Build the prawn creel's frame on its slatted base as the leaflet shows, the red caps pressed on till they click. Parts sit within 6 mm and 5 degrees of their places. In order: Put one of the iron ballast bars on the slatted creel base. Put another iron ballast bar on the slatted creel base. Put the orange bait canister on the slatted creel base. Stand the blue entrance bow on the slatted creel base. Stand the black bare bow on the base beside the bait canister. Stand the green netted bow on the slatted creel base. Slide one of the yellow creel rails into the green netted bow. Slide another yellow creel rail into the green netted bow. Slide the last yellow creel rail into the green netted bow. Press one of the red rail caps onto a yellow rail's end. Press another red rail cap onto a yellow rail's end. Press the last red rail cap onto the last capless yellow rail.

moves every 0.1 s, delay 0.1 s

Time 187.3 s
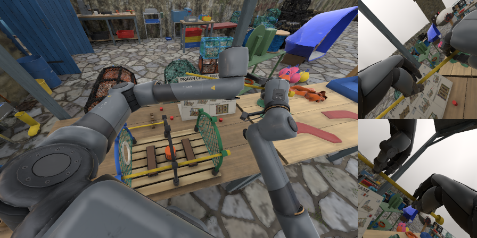C548 R586570358535549580512413548004t517535624i524556624m506555625r487554621e582616233 L557566369517592536455540421024t517474624i525433625m506434625r486435621e452564333

L492473489499499500500t500511500
L477480490496497499500e486492501
R500500500 L461492493492494498500e472499499
R503501500500498500500 L450502497489492497500r500499500e465505496
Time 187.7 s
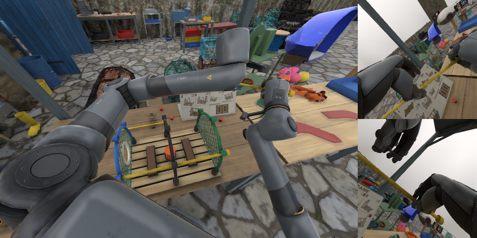C548 R586570358535549580513413548004t517535624i524556624m506555625r487554621e581616234 L548559365517593532459536416047t517485624i526422625m506422625r485422621e445562334

R509501500500495500500 L446508499488492498500
R521502500500491500500 L447513500488492499500
R532503499500488501500 L449516501488492499500
R539504498500485501500e540475477 L450518503489492499500
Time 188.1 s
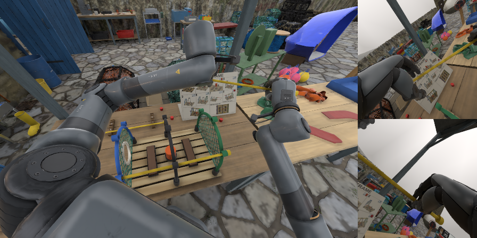C548 R593571358527549583507413549004t517535624i524556624m506555625r487554621e588614230 L528563364518597519469524408047t517485624i526422625m506422625r485422621e433565330

R542504499501484500500e543468477 L450519504489492500500
R543504500501483500500 L449521505489493500500
R542504500500483501500 L450523506489493500500
R542505500500483501500 L451524507489493501500
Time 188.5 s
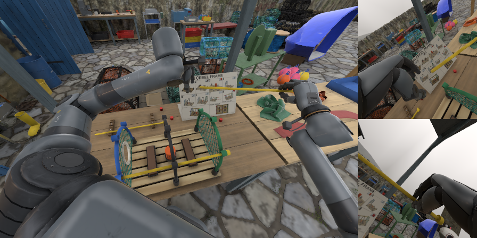C548 R610573358506549587495413549004t517535624i524556624m506555625r487554621e605601221 L505572366518598505480508402047t517485624i526422625m506422625r485421621e414569322

R543508500500484501500 L452525507490493502500
R539517500500485501500 L454526507491493502500
R533527499500487501500 L454527508491494502500
R520535499500491500500 L454528509490494502500
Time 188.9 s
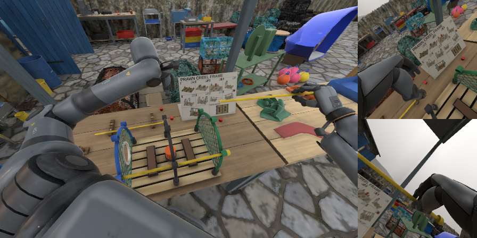C548 R629581358483549586484413546004t517535624i524556624m506555625r487554621e617582223 L482585369517598490491492401047t517485624i526422625m506422625r485421621e397571307

R507536499500495500500 L454529510491494502500
R500528500 L455530510491494502500
R498517500 L456530509491494502500
R498507499 L456531510492495503500e490502484
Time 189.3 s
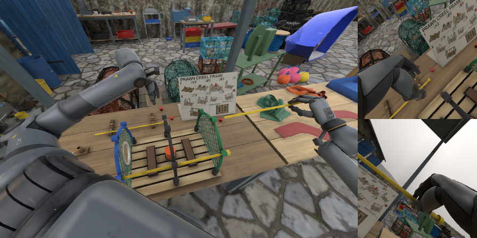C548 R631592358479548585482413545004t517535624i524556624m506555625r487554621e615585226 L465596372516596479499479402047t517485624i526422625m506422625r485421621e392573300

R499502499 L458532510492495503500e492501487
L458533511492495503500e495501491
L459535511492495503500
L460535511493495503500
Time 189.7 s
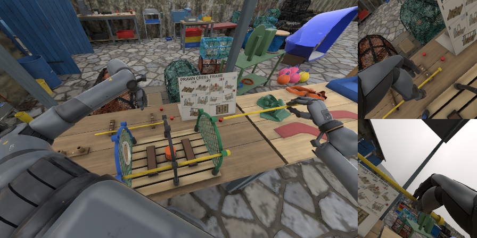C548 R630594358479549585482413545004t517535624i524556624m506555625r487554621e615586226 L446610376515594468507467406047t517485624i526422625m506422625r485421621e389574294

Ri499492497r500496498 L460536511493496503500
L462536512493496504500
L463537512493496504500
L464538512493497504500
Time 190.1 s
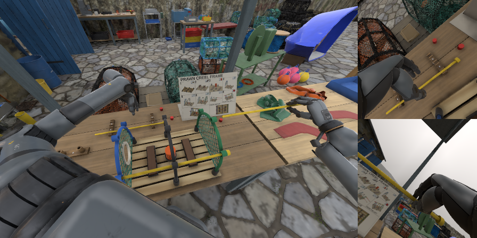C548 R630594358479549585482413545004t517535624i524556624m506555625r487553621e615586226 L428626381513590458515457411047t517485624i526422625m506422625r485421621e390576294

L468539510494497504500
L479537501497498503500
L490532493499499501500
L498524490
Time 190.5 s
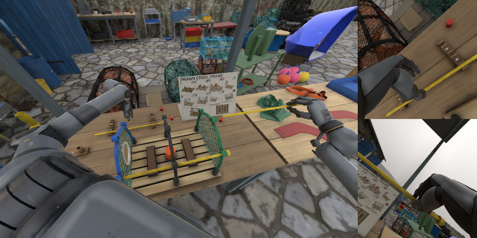C548 R630594358479549585482413546004t517535624i524556624m506555625r487553621e615586226 L417643383511587451520450416047t517485624i526422625m506422625r485421621e394580297

L502516491500500501500
L502508495
hold
hold
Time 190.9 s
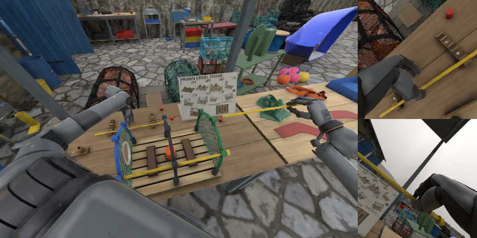C548 R630594358479549585482413545004t517535624i524556624m506555625r487553621e615586226 L417649380511587451521450416047t517485624i526422625m506422625r485421621e394583295

hold
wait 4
R498500500
R496500500
R494500499500499499500
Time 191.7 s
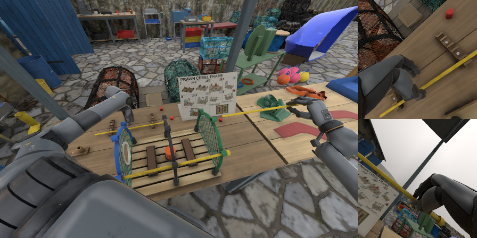C548 R630594358479549585482413545004t517535624i524556624m506555625r487553621e615586226 L417649380511587451521450416047t517485624i526422625m506422625r485421621e394583295

R494500499
R494501499
R495501500
R495501499500499500500
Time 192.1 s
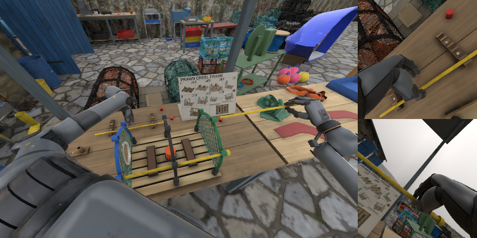C548 R628594358479549585480413545004t517535624i524556624m506555625r487553621e615587225 L417649380511587451521450416047t517485624i526422625m506422625r485421621e394583295

R494500499
R494500499t502521492m500492496r500498499
R494499499
R494499498
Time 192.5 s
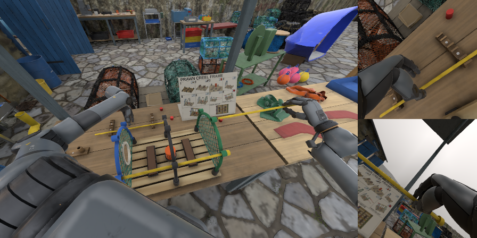C548 R625594357478549584480413545004t517535624i524556624m506555625r487554621e614588224 L417649380511587451521450416047t517485624i526422625m506422625r485421621e394583295

R495500498
R495500498
R494499499
R494499499
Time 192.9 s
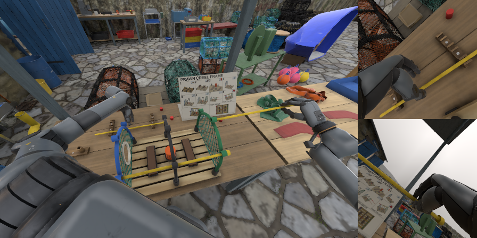C548 R622594357478549584480413545004t517535624i524556624m506555625r487554621e614588223 L417649380511587451521450416047t517485624i526422625m506422625r485421621e394583295

R495500499
R496500499
R497500499
R499500499
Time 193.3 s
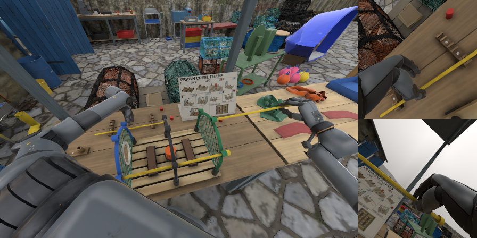C548 R621594356478549584480413545004t517535624i524556624m506555625r487554621e614589222 L417649380511587451521450416047t517485624i526422625m506422625r485421621e394583295

hold
hold
R493500498 L500504497t500496500i500504500m500503500r500503500
R485500496 L501509494500500499500t500494500i499506500m500505500r500505500
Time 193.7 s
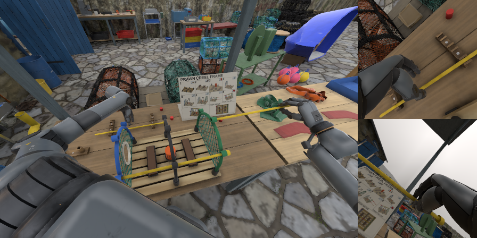C548 R619594356478549584480413545004t517535624i524556624m506555625r487554621e614589221 L417650380511587451521450416046t517485624i526423625m506422625r485422621e393583295

R473499493 L502514491i499506500m500505500
R463498491 L502516490t500495500i499506500m500505500r500505500
R458499490501500499500 L501514491t500495500m500505500r500505500
R458500490 L502510494500500499500t500499500m500501500r500504500
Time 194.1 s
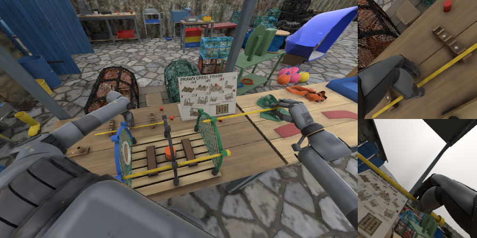C548 R607594353478549585480413545004t517535624i524556624m506555625r487554621e612593217 L418655376511587451520450416033t517479624i526430625m506428625r485428621e393584293

R458500490500500500500 L501506496t500495499i500504499m500502500
R458500490 Lt500498500i500500499r500501500
R458499489 Lt500495499i500502499
R461499490 Lt500500501i500498500m500501500
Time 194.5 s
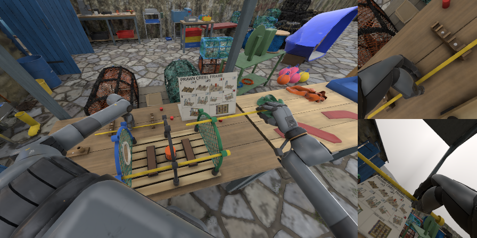C548 R588594349479549585479413545004t517535624i524557624m506555625r487554621e606600211 L418657375512586451520450416027t517475624i525433624m506431625r485431621e393586291

R470499493 Lt500501500
R481500496
R491500498
hold
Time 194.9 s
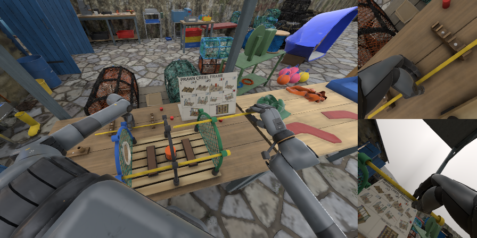C548 R577594346479549585479413545004t517535624i524557624m506555625r487554621e601605208 L418657375512586451520450416027t517475624i526431624m506431625r485431621e393586291

R500500499
hold
hold
hold
hold
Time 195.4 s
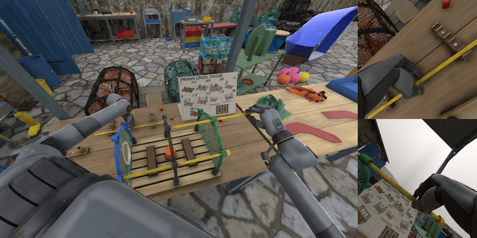C548 R577594346479549585479413545004t517535624i524557624m506555625r487554621e601606208 L418657375512586451520450416027t517475624i526431624m506431625r485431621e393585291

Lt500495500i500504500m500505500r500505500
hold
Lt500495500i500504500m500505500r500505500
Lt500496500i500504500m500505500r500505500
Lt500496500i500504500m500505500r500505500
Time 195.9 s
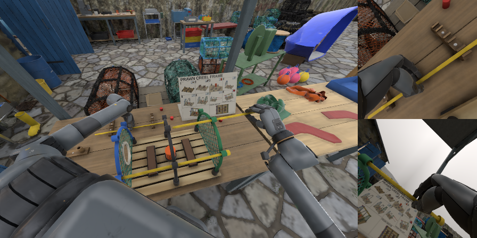C548 R577594346479549585479413545004t517535624i524557624m506555625r487554621e601606208 L418657375512586451520450416018t517470624i525436624m506437625r486436621e393585291

Lt500496500i500504500m500505500r500505500
Lt500496500i500504500m500505500r500505500
Lt500495500i500504500m500505500r500505500
Lt500501500i500504500m500501500r500505500
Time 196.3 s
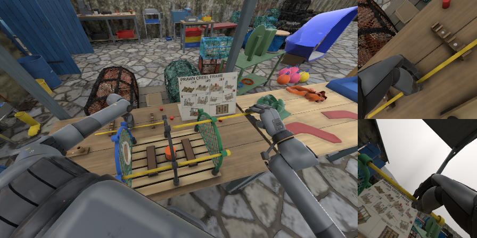C548 R577594346479549585479413545004t517535624i524557624m506555625r487554621e601606208 L418657375512586451520450416008t517466624i525441624m506443625r487443621e393585291

Li500504500r500501500
Li500504500
Li500505500
Lt501490498i500503499m500503499r500502499
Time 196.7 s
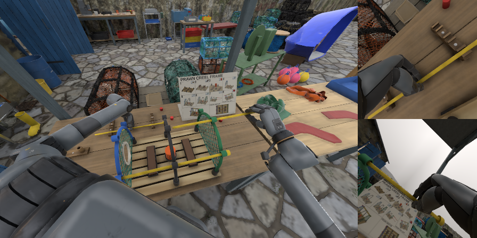C548 R577594346479549585479413545004t517535624i524557624m506555625r487554621e601606208 L418657375512586451520450416008t517469624i524444625m506443625r487444621e393585291

Lt502483495i500506497m500505498
Lt502478492i499510495m500506497r500503499
hold
Lt502480493m500507497
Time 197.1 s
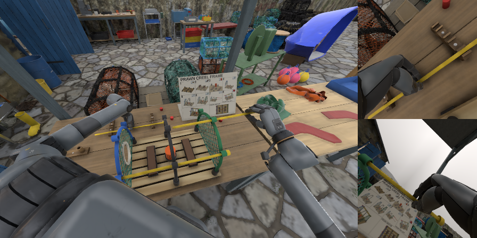C548 R577594346479549585479413545004t517535624i524557624m506555625r487554621e601606208 L418657375512586451520450416005t517465623i524444625m506444625r487444621e393586291

Li499511495r500503499
hold
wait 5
R499500500
R497500500500500501500
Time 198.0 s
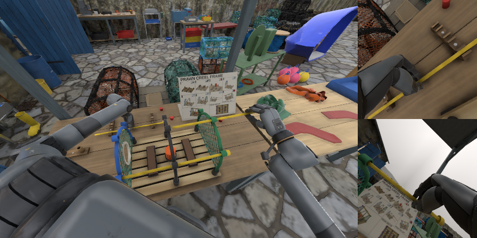C548 R577594346479549585479413545004t517535624i524557624m506555625r487554621e601606208 L418657375512586451520450416004t516465623i524444624m506444624r487445621e393585291

R496500499
R495500498
R494500498
R494500498
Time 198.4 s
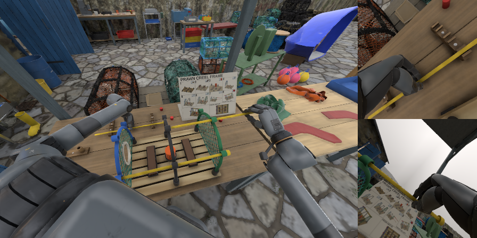C548 R575595345478549585480413545004t517535624i524557624m506555625r487554621e600606208 L418657375512586451520450416004t516465623i524444624m506444624r487445621e393585291

R495500498
R495500499
R494500499
R494499498
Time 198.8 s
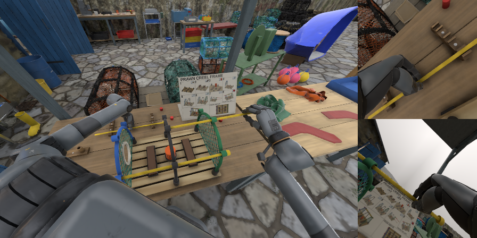C548 R573595345478549585480413545004t517535624i524557624m506555625r487554621e599608208 L418657375512586451520450416004t516465623i524444624m506444624r487445621e393585291

R495499498
R495500498
R494500498
R494500498
